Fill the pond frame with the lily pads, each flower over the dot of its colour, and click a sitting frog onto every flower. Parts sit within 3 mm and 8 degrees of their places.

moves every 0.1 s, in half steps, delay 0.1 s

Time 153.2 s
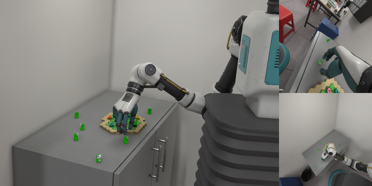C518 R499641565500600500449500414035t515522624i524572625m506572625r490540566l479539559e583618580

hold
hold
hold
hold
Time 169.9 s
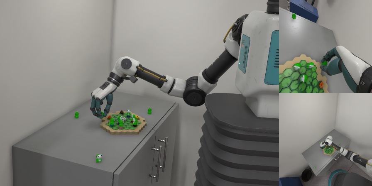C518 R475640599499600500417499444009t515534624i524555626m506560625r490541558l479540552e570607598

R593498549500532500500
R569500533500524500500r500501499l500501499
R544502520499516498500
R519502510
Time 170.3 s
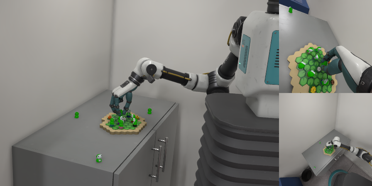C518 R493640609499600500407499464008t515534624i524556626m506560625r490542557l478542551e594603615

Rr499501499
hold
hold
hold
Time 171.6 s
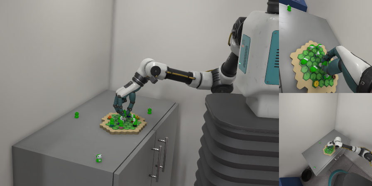C518 R495641611500600499406500467008t515534624i524556626m506560625r489543556l478542551e597601618

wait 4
R502498496
R505502493503500500500
R505506493
R503508495
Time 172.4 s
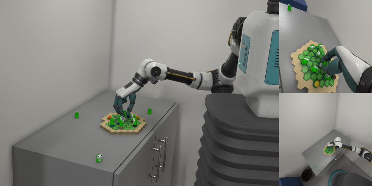C518 R496642610500600500406500467008t515534624i524556626m506560625r489543556l478542551e597601617

R502508496
R500510497
R502510499
hold
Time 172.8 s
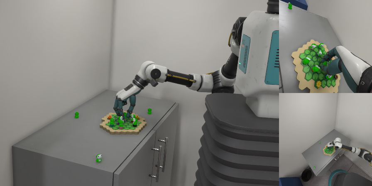C518 R496644610500600500406500466008t515534624i524555626m506560625r489543556l478542551e598603615

R502504499
hold
hold
R502500499t501508498i499496499m500496499
R502496499t500501500i500499500m500499500
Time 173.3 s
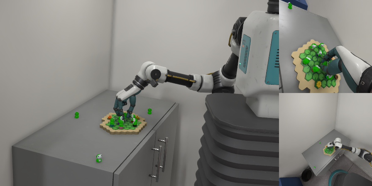C518 R496644610499600501406500466008t515534624i524555626m506560625r489543556l478542551e598603615

R502494499t500498500i500502500m500502500
R500492497t500496500i500504500m500504500
R500482497t500492499i501511499m500509499r500499502l500499501
R499472498t500488499i500516499m500513499r500499504l500498504
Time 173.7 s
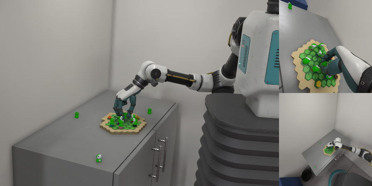C518 R496643610500600500406500467015t514531625i524558626m506563625r489543556l478542551e598603616

R494462500500504500500t500492500i500512500m500508500l501497504
R482458500500508500500r500499506l501499505
R453468507500518500500
R420482512500530500500t501500500m500499500r500499505l500500503
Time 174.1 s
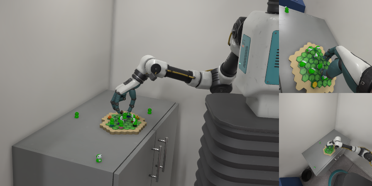C518 R494636610500600500405500470036t514522624i524572626m506573625r490541562l478539556e596601618

R393494514500540500500i500499500r500500502
R376496516500546500500r500500502l500500502
R371498517500550500500
R374500517503550500500l501500501
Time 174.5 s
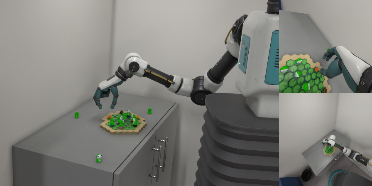C518 R472635614500600499400500498035t515522624i524571626m506572625r490540565l478539559e575607602

R386508515503544500500
R398518514504540502500
R420524512503532503500
R440524507503524503500
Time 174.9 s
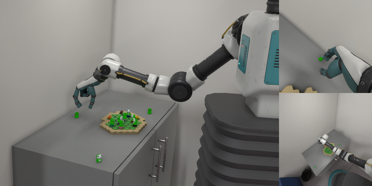C518 R450638617501600499404501527035t515522624i524571626m506572625r490540566l479539559e550600587

R464518505501514502500
R486508502
hold
R503496500501502502500
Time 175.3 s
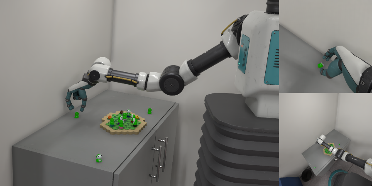C518 R443642618500600499406500535035t515522624i524571626m506572625r490540566l479539559e541593583

hold
R503498497
hold
hold
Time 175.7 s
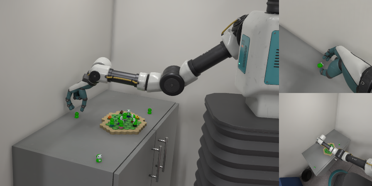C518 R443642618500600500407500536035t515522624i524571626m506572625r490540566l479539559e541593583

hold
hold
hold
R504494499
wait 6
R502508496t500505500i500494500m500495500
R502520496502500499500
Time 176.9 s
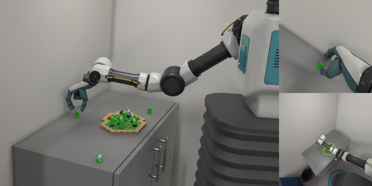C518 R443642618500600500407500536035t515522624i524571626m506572625r490540566l479539559e541594583

R502530496i500494500
R500528497t500504500i500494500m500495500
R500520497t500504500i500494500
R502508499t500504500i500494500m500495500
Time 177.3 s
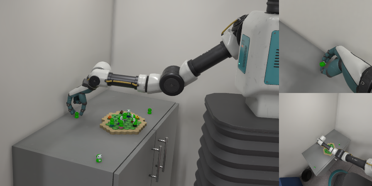C518 R443648618501600500407501536024t515527624i524564626m506566625r490540566l479539559e541593582

R502500499t500504500i500494500m500495500
Rt500504500i500494500m500495500
Rt500504500i500493499m500495500
R503496497t500499500i499498499m500495500
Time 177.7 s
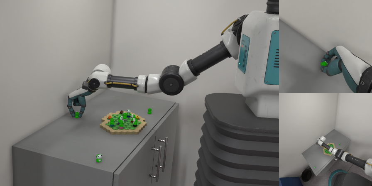C518 R443649618500600500407500536013t515531624i524557626m506560625r490540566l479539559e540593582

Rm500495500
Rt500505499i499497499m500499499
Rt501512497i499495499m500499499r500500499l500500499
R503494497t501515496i499493498m500498498r500500497l500500497
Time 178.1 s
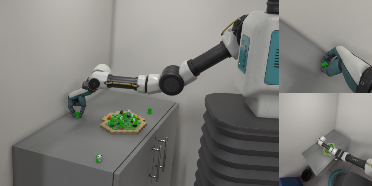C518 R443649618500600500407500536011t515530625i524555625m506556626r490540566l479539559e540593582

R510486499500504500500t501512497l501500497
R521476503500508500500m500495498r500500497
R546460510500522500500r500500497l501501498
R571452518500536500500l500500498
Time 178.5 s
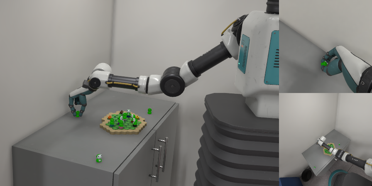C518 R444647618500600500408500538009t515533624i524555626m506557625r490540563l479539556e542595582

R596458525501548502500
R613472529500556500500t502513496i498492497m499494497r500501497l500500498
R623486531500560500500t502514496l500501498
R624492532500562500500t502515495i498491497r500501497
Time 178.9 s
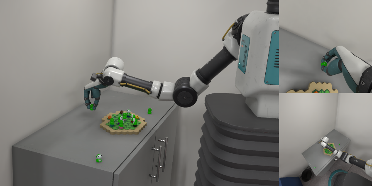C518 R462640623500600500423499564008t515533624i524555626m506557625r490540560l479540554e557606585

R617496531499558498500m500494497r500501498l500501498
R607498529500556497500r500501498
R582500521500544497500l500501499
R557504514502530499500
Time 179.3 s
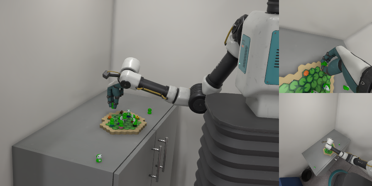C518 R485639629499600500454500589008t515533624i525554626m506557625r490542557l478541552e572612590

R528502508
Rt501510497i498494498m500495498r500501499
R502496499499500498500
hold
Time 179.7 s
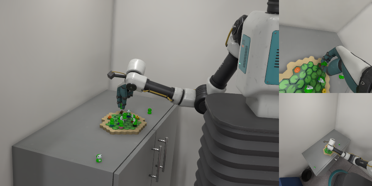C518 R492640631500600501466499594008t515533624i525554626m506557625r490542556l478542551e577613591

hold
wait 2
R500498497
R500502497
R500504497
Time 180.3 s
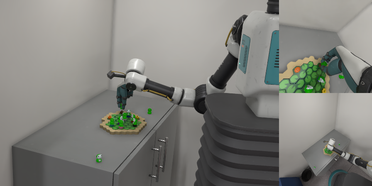C518 R492640631500600500466500594008t515533624i525555626m506557625r490543556l478542551e577613591

R500508497
R500508497
R502510499
R502508499
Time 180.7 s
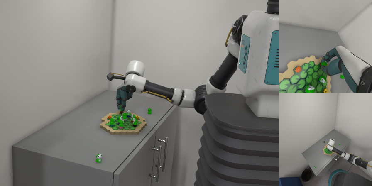C518 R492643631500600500466500594008t515533624i525555626m506557625r490543556l478542551e577613591

R502510499
hold
Rt503512496i498493497m500494497
Rt503514496i497492497
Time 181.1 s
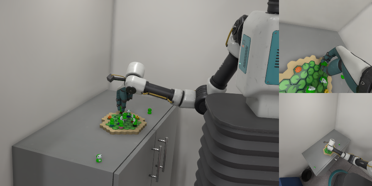C518 R492644631500600500466500594008t515533624i525554626m506557625r490543556l478542551e577614590

Rt503515496m499493497
Rm499494497
hold
hold
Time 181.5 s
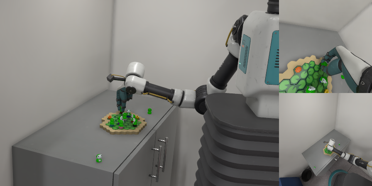C518 R492644631500600500466500594008t515533624i524554626m506557625r490543556l478542551e577614590

R502500499t502510497i499495498m500496498
R502498499t500502500i500499500m500499500
R502494499t500498500i500501500m500502500
R502490499t500496500i500504500m500504500
R502480499t500494500i500509500m500507500r500500501l500500501
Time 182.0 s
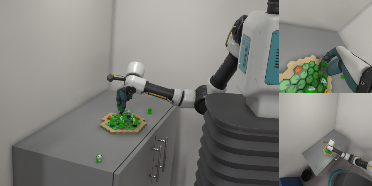C518 R492643631500600500466500594010t514532625i524555626m506558625r490543556l478542551e577614591

R504470499t501487499i500517499m500514500r500498504l501498503
R520464504t501492499m500511500r500499503l500499503
R539466514t500496500i500508500r500498506l501498505
R574476531501502502500m501502500r500499505
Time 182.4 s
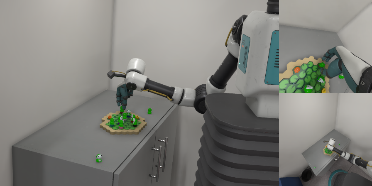C518 R493639632500600500466500594034t515521624i524570625m506570625r490541559l478540554e578613592

R603490542r500500504l500500503
R613504547t500501500r500500502l500500502
R605510544r500500502l500500502
R586516534499500498500
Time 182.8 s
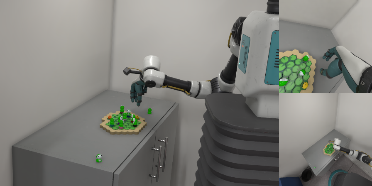C518 R511637640499600501467499594036t515521625i524572626m507572625r490541564l478540558e599606611

R562522523r500500502
R535520512
R514510504
hold
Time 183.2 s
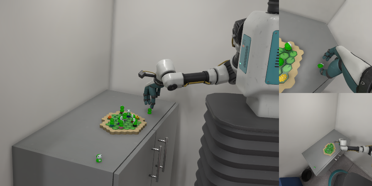C518 R525642645500600500467500594035t515522624i524572626m507572625r490541566l478539559e614589627

hold
hold
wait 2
R497500497
R496500498
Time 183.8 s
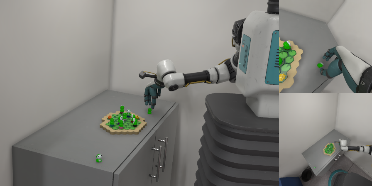C518 R525642645500600500467500594035t515522624i524572626m507572625r490541566l478539559e614588627

hold
hold
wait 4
R500508497t500505500i500493499m500496500
R500520497
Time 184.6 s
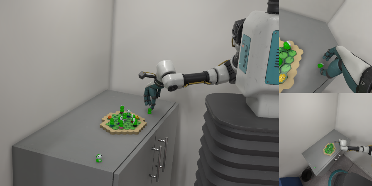C518 R524642646500600500467500594035t515522624i524572626m507572625r490541566l478539559e614590627

R499528496t500505500i500494500m500496500
R499528496t500504500i500496500m500496500
R499522496t500504500i500496500m500496500
R499512498t500504500i500495500m500496500
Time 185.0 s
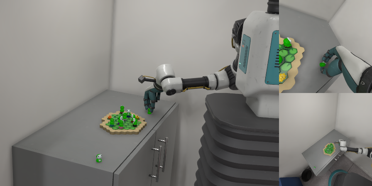C518 R524647645500600500467500594024t515527624i524564625m507567625r490541566l478539559e614596621

Rt500504500i500495500m500496500
Rt500504500i500495500m500496500
Rt500504500i500495500m500496500
Rt500500499i499498500m500496500
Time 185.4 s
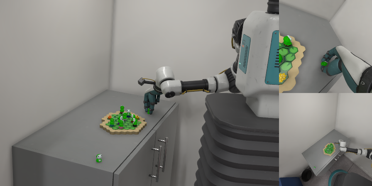C518 R524649645500600500467500594014t515532624i524559626m507562625r490541566l478539559e614597620

Rt500499500i499500500m500495500
Rt501505499i499497499m500499500
Rt501512498i499495499m500499499r500500498l501500499
R500496497t501514496i499494498m499499498r500500497l501500497
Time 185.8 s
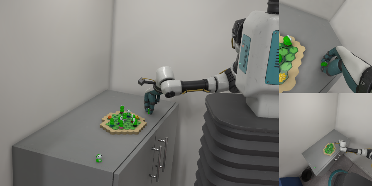C518 R524649645500600500467500594012t515531625i524557626m507559625r490541566l478539559e614597620

R496486490500502500500t501511497i499494498m499497498
R487472476500504500500t501511497i499492498m499494498r500500497
R470456447500510500500i499493498m500493498r500500497l501500498
R453450419500514500500l501501498
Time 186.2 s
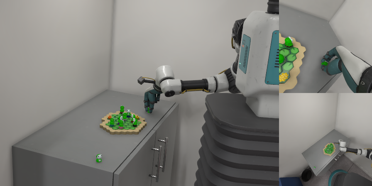C518 R524647644500600500468500595009t515535624i524556626m506561625r490540563l479539556e613598619

R443462398500518500500t502512496r500500497l500501498
R443478396499518498500t502514495i498493497m500493496l500500498
R453494413499516498500t502515495r500500497l500500498
R468502443502510499500l500500498
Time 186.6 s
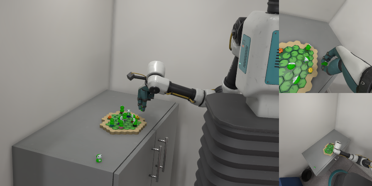C518 R514640626500600500479500598008t515535624i524555626m506560625r491540560l479540554e596616593

R486504472m500493497r499501498l500501498
R496500490500502500500
hold
Rr500501499l500501499
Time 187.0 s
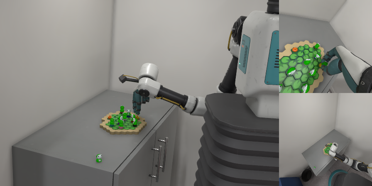C518 R509640618500600500484500599008t515535624i524555625m506560625r490541557l479541552e588619581

hold
hold
Rr500502499
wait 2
R502498499
R500502497
